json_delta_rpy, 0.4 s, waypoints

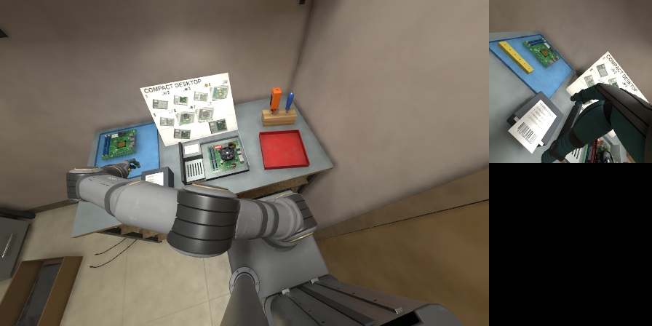R 342 442 225, 0 0 -100, 100 0 0, 81, tips 13 -10 103, 18 89 104, 3 90 105. Base. Camera 7 140 744, 48 -14 -86, -28 -96 0

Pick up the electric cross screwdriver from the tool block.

{"arm": {"position": {"x": -2.8, "y": 1.7, "z": 0.4}, "rotation": {"roll": 0.0, "pitch": -0.1, "yaw": 0.0}}, "base": {"forward": 8.8, "left": -4.4, "turn_left": -0.1}}
